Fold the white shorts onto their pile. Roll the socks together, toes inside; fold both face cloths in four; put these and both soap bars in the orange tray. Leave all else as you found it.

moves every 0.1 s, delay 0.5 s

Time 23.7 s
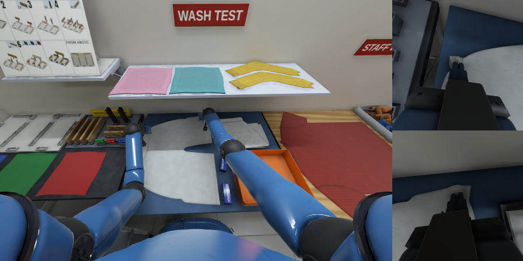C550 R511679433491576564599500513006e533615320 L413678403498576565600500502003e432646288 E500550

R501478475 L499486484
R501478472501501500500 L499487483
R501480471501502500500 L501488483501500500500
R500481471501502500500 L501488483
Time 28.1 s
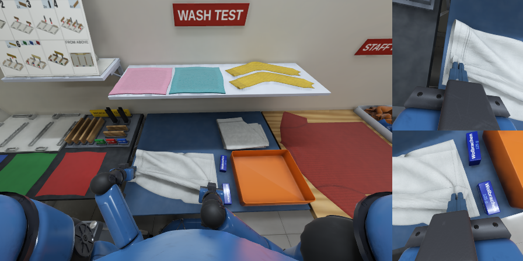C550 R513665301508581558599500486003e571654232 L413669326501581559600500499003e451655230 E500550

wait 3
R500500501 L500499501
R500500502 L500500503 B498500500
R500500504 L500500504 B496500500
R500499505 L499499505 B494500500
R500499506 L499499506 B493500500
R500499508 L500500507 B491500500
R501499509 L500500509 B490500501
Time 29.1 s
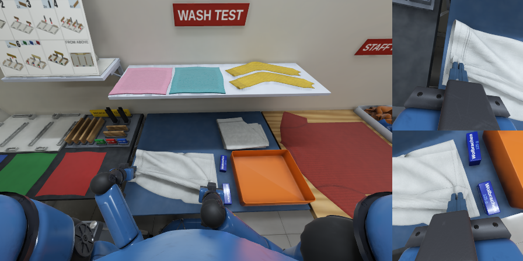C550 R513665302509581558599499486003e571654232 L413669326501581559600500499003e451656230 E500550

R501500510 L500499511 B489500501
R500500512 L500499512 B488500500
R500500513 L500500513 B487500500
R500499513 L500500514 B486500500
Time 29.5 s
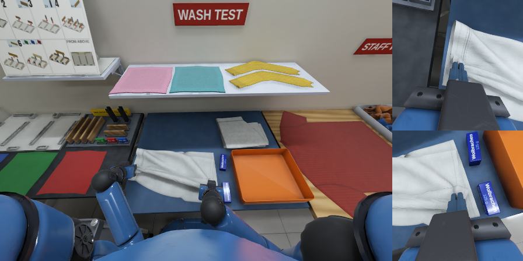C550 R513665304509581558599499486003e569654232 L413669329501581559600500499003e450656232 E500550

R500499514 L499500514 B486500500
R500499515 L499499515 B485500500
R501500515 L500499516 B484500501
R501500516 L500499515 B484500501
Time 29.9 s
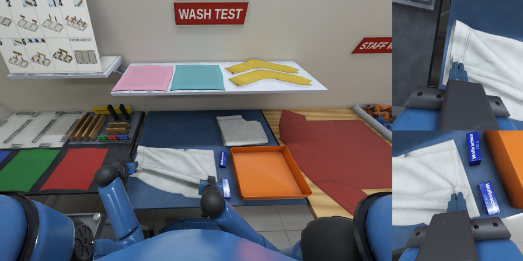C550 R514666309509581558599499486003e565655232 L414669333501581559600500499003e447657235 E500550

R500499515 L500499515 B484500500
R500499515 L500500516 B484500500
R500500515 L500500516 B484500500
R500500515 L499500515 B485500500
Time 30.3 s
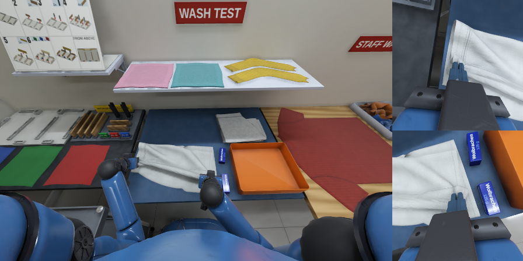C550 R513665315509581558599499486003e561656234 L414669340501581559600500499003e444657241 E500550

R500499514 L499500514 B486500500
R501499514 L500499513 B486500501
R501499513 L500499513 B487500501
R500500511 L500500511 B488500500
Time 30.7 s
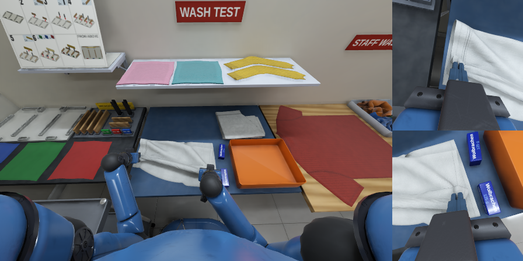C550 R514665322508581558599500486003e556657236 L414669346501581559600500499003e441657246 E500550

R500500510 L500500510 B489500500
R501500509 L500500510 B490500500
R500499508 L499499508 B492500500
R500499507 L499499506 B494500500
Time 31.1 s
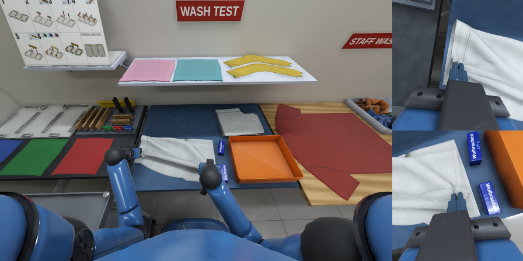C550 R514665329508581558599499486003e552657241 L414669354501581559600500499003e439657252 E500550

R501500505 L500500505 B495500500
R501500503 L500500504 B496500500
R500499502 L500499502
hold
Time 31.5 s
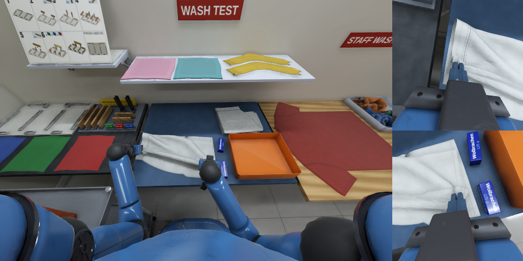C550 R514665334508581558599499486003e550657244 L414669359501581559600500499003e438656256 E500550

R500500500
hold
hold
hold
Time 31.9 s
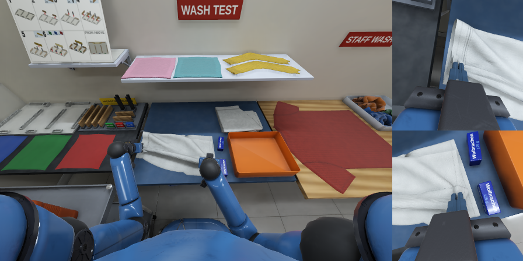C550 R514665336509581558599499486003e549657245 L414669361501581559600500499003e437656258 E500550

R500497501503499500500 L500497501503499500500
R500494503506499500500 L500494502506499500500
R501491504510499499500 L500492503509498501500
R501488505513498499500 L500491503512498501500
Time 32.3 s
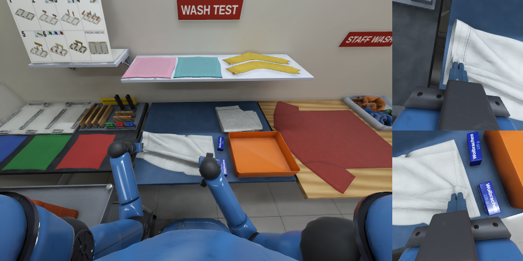C550 R514665336509581558599499486003e549657245 L414669361501581559600500499003e437656258 E500550

R501487506514498499500 L500489504515498501500
R501487505515498499500 L499488504516497501500
R501487505516498498500 L499488504515497501500
R501487505516498498500 L499487504515497501500
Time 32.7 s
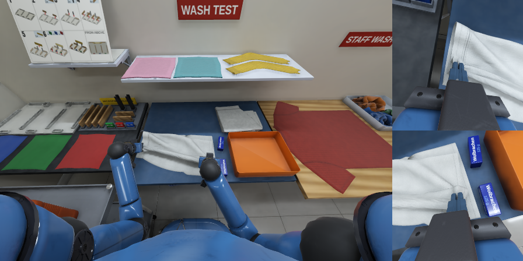C550 R514664337508578562599500487003e550657244 L414668361500578563600500500003e438656257 E500550

R501488504515497499500 L499487503516497501500
R501488502515497499500 L500488502516497501500
R500488501516498499500 L500487501516497501500
R500488501516498500500 L500487501516497502500
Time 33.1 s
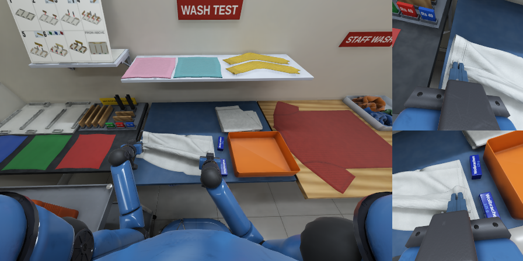C550 R514659340507563577600501490003e554657238 L414663363497563577600501503003e441657249 E500550

R501489501515498500500 L499488501515498502500
R501490501515498500500 L499488501515498502500
R500489500516498500500 L500487501516498502500
R500490499516497500500 L500488500516498502500
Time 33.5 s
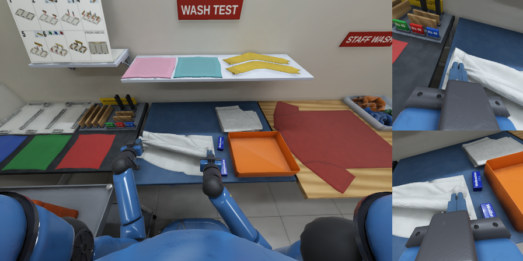C550 R514654341505546589600500494003e560656232 L414658365493546588600500507003e444657240 E500550

R500491499514497500500 L500488500515498502500
R501491499513498500500 L500489499513498502500
R501493499511499500500 L500491499510498501500
R500496498508499500500 L499494500508498501500
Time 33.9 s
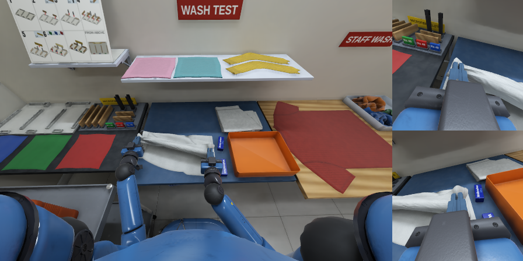C550 R514648342502521598600501498003e565654227 L414652365489521597599501511003e446657234 E500550

R500498499 L499497500
hold
R500499500
hold
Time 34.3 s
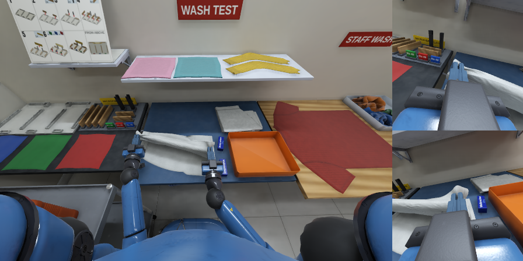C550 R514644342498498600600501502003e568653223 L414647365486499599599501514003e446656231 E500550

hold
hold
hold
R501504498498501500500 L500503499498500499500
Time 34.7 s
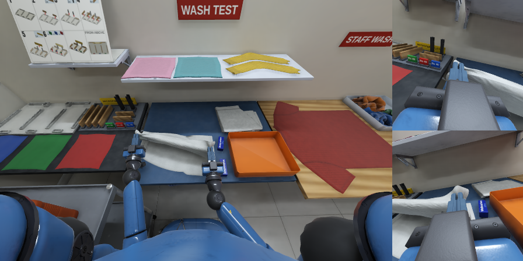C550 R514643341497491600600500503003e568653223 L414646365485492598599500515003e446656231 E500550

R501509497495501500500 L500508498495501499500
R501515495491501499500 L500513497491501499500
R501520493488502499500 L500518496488501498500
R501522492487502500500 L499520495487501498500
R501522493487502500500 L499520495487502498500
R501522493486502500500 L499520495487502498500
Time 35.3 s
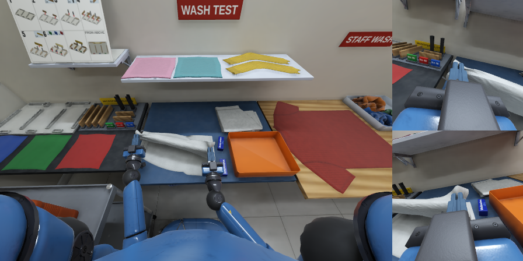C550 R514645341497494600600500503003e569653223 L414647365485494599599500515003e446656231 E500550

R501522492487501500500 L500519495488501499500
R501517493490501499500 L500514496490501499500
R502511495493501499534 L500509497493501499535
R501505498496501500500 L499505498
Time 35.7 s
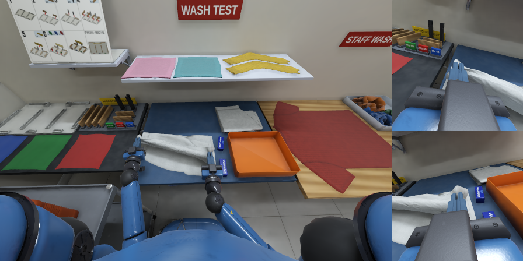C550 R514653338500512599600500500003e570652223 L414655363488512598599500513003e447656230 E500550

hold
hold
hold
R500500500
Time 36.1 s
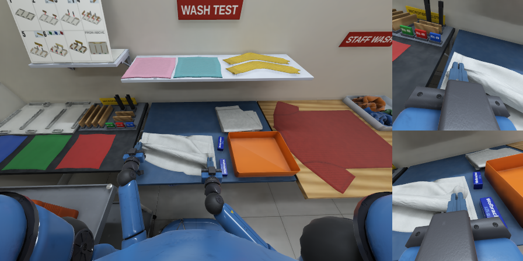C550 R515661335501527596600500499003e571652223 L414662361490528596599500510003e447656231 E500550

hold
hold
hold
hold
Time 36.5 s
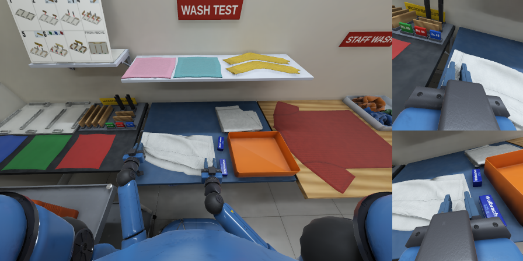C550 R515663335502531595600500498037e571652224 L414663361490530595599500510023e447656231 E500550

R500493495497500500500 L501493496496500499500
R500485491494500500503 L501484492493500499503
R500477489490500500500 L501476489489500499500
R500472488486500501500 L500472488486500499500
R500473492484500501500 L500473491484501498500
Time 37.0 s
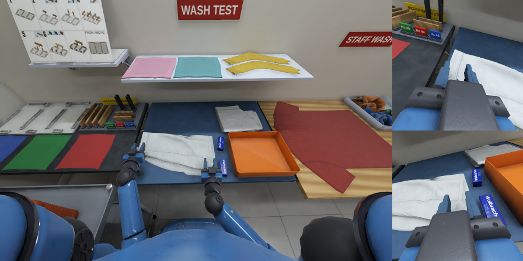C550 R515663335502531595600500498037e571652224 L414663361490530595599500510038e447656231 E500550

R500476497484500500500 L500476496484502498504
R499480500485500500500 L500479498484502499500
R498486501488500500500 L500482498485501499500
R499493500 L501489499491501499500
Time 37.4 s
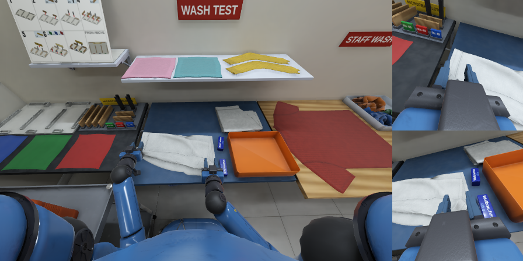C550 R515655331502542591600500498040e570653225 L414655357491542590599500510038e447656233 E500550

R500498500498500500500
L501499499499500500500
L500499499
R500500500
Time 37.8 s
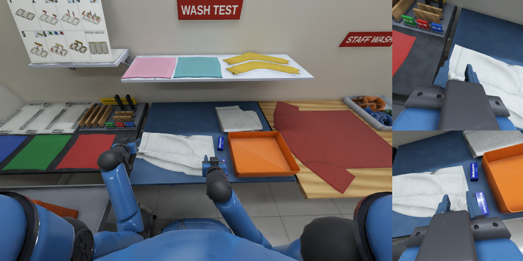C550 R515645329501562579600500498040e559656234 L414645354494563578600500508042e441657247 E500550

hold
hold
hold
L500499500
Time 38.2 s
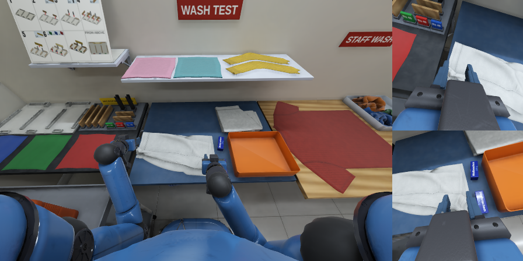C550 R514644329501564576600500498040e555657239 L414643354494567574600500508042e438657255 E500550

R500496500e500496500 L500496500e500496500
R500489500e500489500 L500490500e500489500
R500482500e500483500 L500482500e500483500
R500477499e498480502 L500477500e499480502
R500474499e497480504 L500474500e498479504
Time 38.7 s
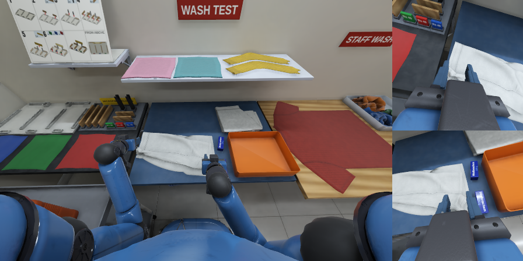C550 R514644329501564576600500498040e555657238 L414643354494567574600500508042e438657255 E500550

R500477500e498480502 L500477500e499480502
R500480501e500480500 L500481500e500480499
R500480500e500480500 L500481500e500480499
R500480500e500480500 L500480499e500480499
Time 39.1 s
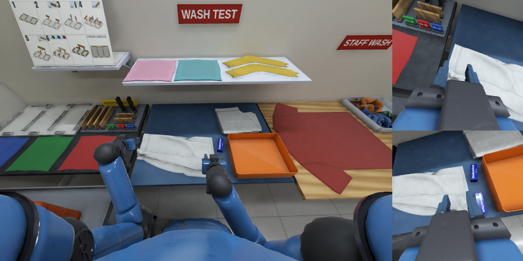C550 R514644329501564576600500498040e555658238 L414642354494567574600500508042e438658255 E500550

R500480500e500480500 L500480499e500480499
R500480500e500480500 L500479500e500480500
R500481500e501480499 L500480500e500480500
R500482500e502480498 L500482500e501480498
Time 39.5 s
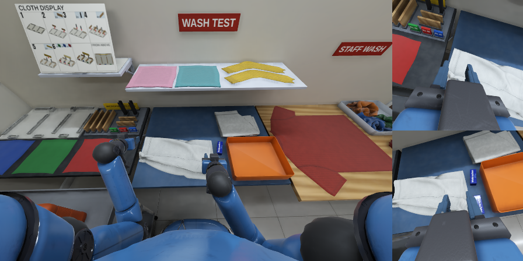C550 R514643329501565576600500498040e554658239 L414641354494567574600500508042e438658256 E500550

R500486500e504479496 L500487500e502481494
R500493499e503487497 L500493500e502488495
hold
hold
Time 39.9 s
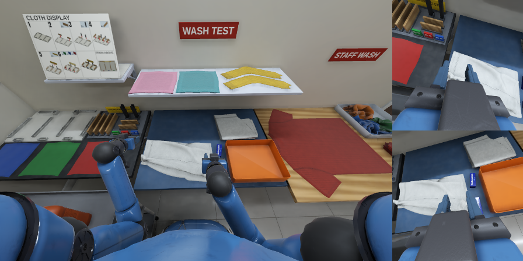C550 R514642329501564576600500498040e554658240 L414641354494567574600500508042e438658256 E500550

R500499501
hold
hold
L501500499
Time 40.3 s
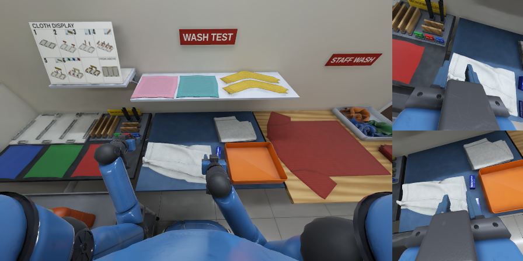C550 R514645329501565576600500498040e555657238 L414643354494567574600500508042e438657255 E500550

Re503495497 Le502496496
R500500500e506489494 L500500500e503491493
Re508485491 Le504487490
Re509483491 Le504485488
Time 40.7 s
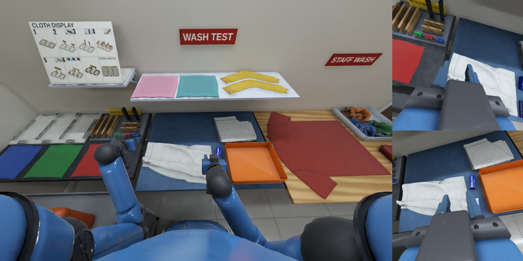C550 R514644329501564576600500498040e555657238 L414643354494567574600500508042e438657255 E500550

R501501499e509481490 Le504483488
Re509480490 Le505482488
Re508479491 Le504482489
Re507481493 Le504483490
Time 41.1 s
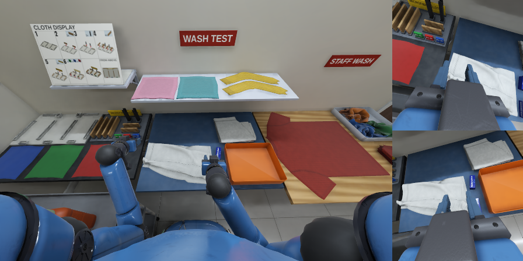C550 R514647329501564576600500498040e556658237 L414646354494567574600500508042e439658253 E500550

R500499500e505483495 Le503485492
Re504487496 L500499500e502488494
Le502492496
hold
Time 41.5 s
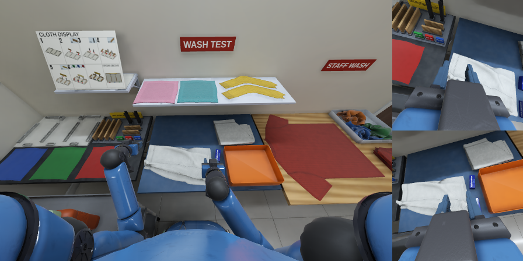C550 R514655329501564576600500498040e560657233 L414654354494567574600500508042e441658248 E500550

hold
R500503503497501500500 L502501500499498498503
R499506507494502500500 L505502500497495496504
R499511510492502501500 L507504501495493495500
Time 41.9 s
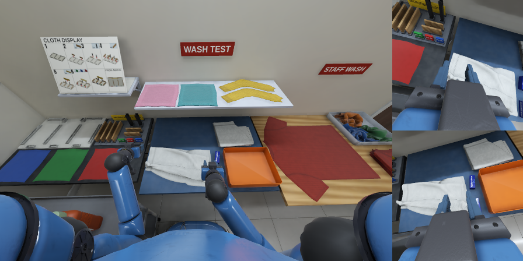C550 R514661329501564577600500498040e562656230 L414660354494567574600500508042e442658245 E500550

R499514513490503502500 L509506502494491494506
R499517514487504502500 L511508501493490493500
R500518514486504502500 L512509501492489492500
R500518513486503502500 L511509501492488491500
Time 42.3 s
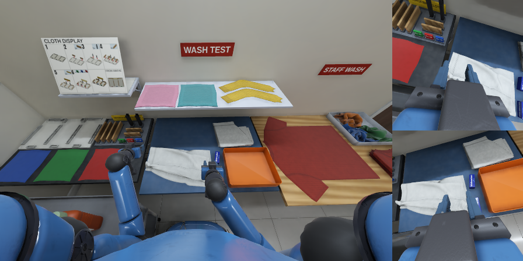C550 R514663330502567574600500497040e562655230 L415661354494568573599498510042e442657244 E500550

R499518512487503501500 L511509500492489491505
R499517511487504501500 L512509500492489492500
R499517509486504502500 L512509500492489492500
R500518508486504502500 L511509501492489491500
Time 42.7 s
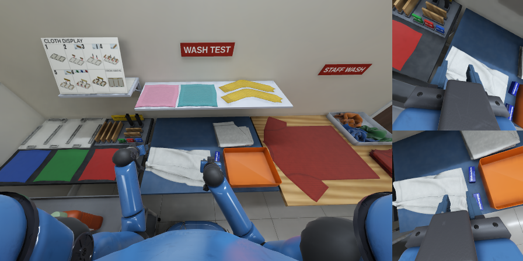C550 R514670336503579562600502492040e554657238 L419664355491576565596490525048e441657247 E500550

R500518507486504502500 L511510501492488491504
R499517506487503502500 L511510500492488492500
R499517505487503502500 L511510500492489492503
R500517503486504502500 L511509500493489492500
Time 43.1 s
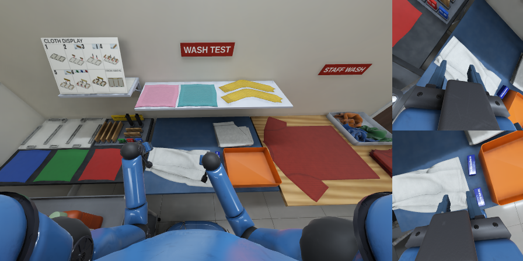C550 R514678341504590544599502486040e547657249 L425668355491584553588482543053e441657253 E500550

R500517501486504502500 L511510500493489492500
R499518499487503502500 L511510500492489492500
R499518498487503502500 L510510500492488492503
R499517497486503503500 L509510500493487495500
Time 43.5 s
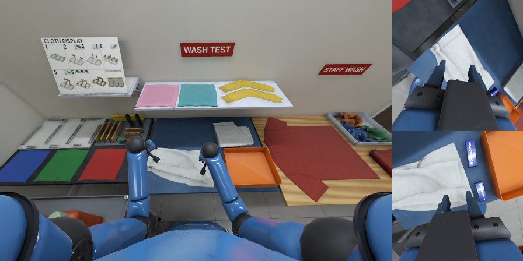C550 R514686344503597524598502480040e543656260 L429673355494591541576478561060e440656260 E500550

R499517497487503504500 L509511500493486498500
R499518496487503505500 L509511500492486498500
R500518495486502505500 L508511500492486498500
R499517496487502505500 L508511500493486499500
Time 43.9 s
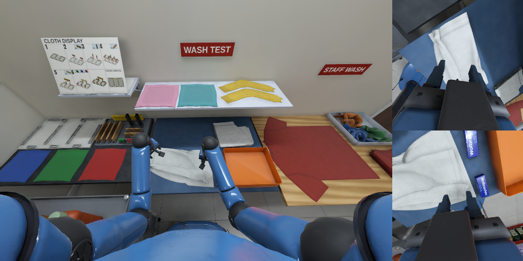C550 R513695345501600502597500475040e540653269 L434678355499596529561478576063e440655265 E500550

R498517496487503504500 L508512499493486499503
R499518495487502504500 L508512499493486498500
R499518495487502505500 L508512500493486498500
R499516495487503504500 L508512500493487498500
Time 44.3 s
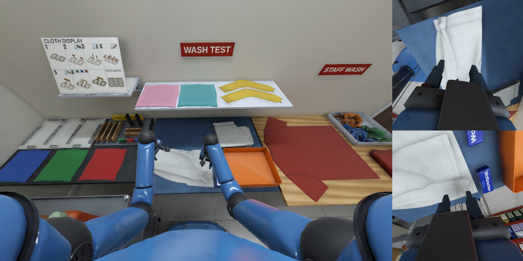C550 R513703343494598481595500470040e540651277 L438683355498599517542485590063e441654270 E500550

R499514496489502503500 L507511500493488498500
R499512496491501503500 L505509499495490499500
R499508496494501503500 L503505500497493499500
R500504497497501501500 L502502499
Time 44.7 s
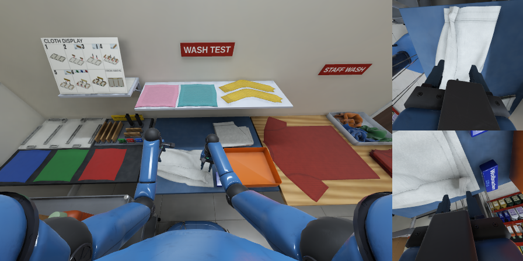C550 R512711341486591462594500467040e539647285 L442688355498600505521495598065e442652275 E500550

R500501499 L501500499499499500500
L500500499
hold
hold
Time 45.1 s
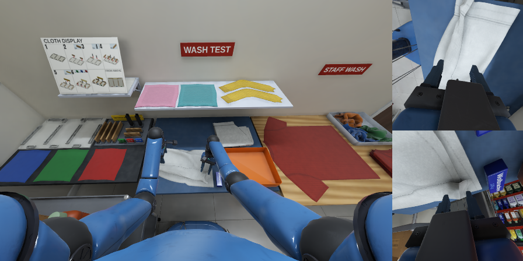C550 R512717339480583448593500464040e539640295 L444693355500600496504504600066e443651279 E500550

R501503499
R501507497
R501508497500500501500
R501508497
R501508497
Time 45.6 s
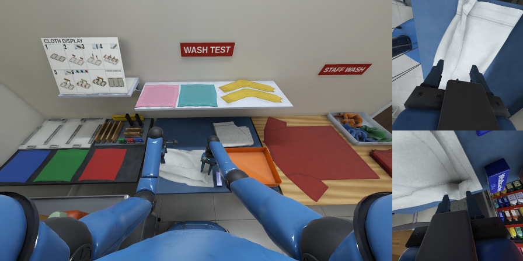C550 R512718339480582447593499464040e539639298 L445693355500600495502505600066e443650280 E500550

R501508498
R501505499
hold
hold
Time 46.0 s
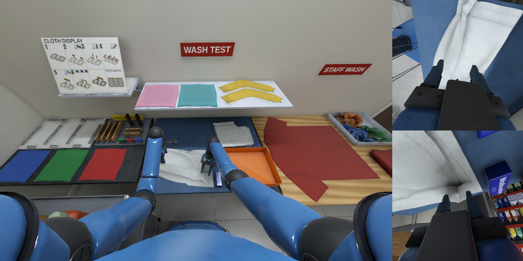C550 R512720338479582447593500464040e539639298 L445693355500600495502505600066e443650280 E500550

R500499499500499500490
R500499499500499500490
R500500500500500500490
hold
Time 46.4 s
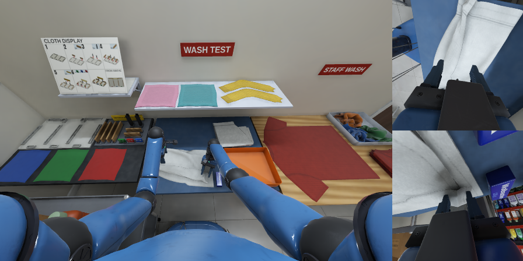C550 R513724337479582447593500464040e539638299 L445693355500600495502505600066e443650280 E500550

hold
R500500500500500500490
R500500500500500500490
R500499500500500500490
